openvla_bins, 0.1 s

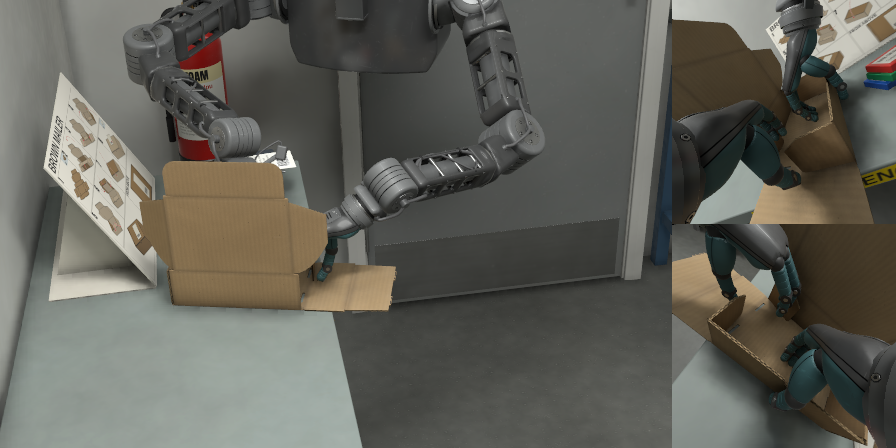R -154 60 1986, 6 72 69, -1 69 -72, 54, tips 14 13 124, 21 82 125, 4 82 125, -13 82 122. L -61 84 1909, -28 87 41, 92 12 36, 62, tips 15 -8 124, 21 -86 125, 4 -85 125, -13 -84 122. Base. Camera 1897, -5 -86 -51

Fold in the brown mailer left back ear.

128 128 128 128 128 128 171 128 128 128 128 128 128 128 128 128 128 128 128 127 128 129 128 129 129 165 128 128 128 128 128 128 128 128 128 128 128 128 128 128 128
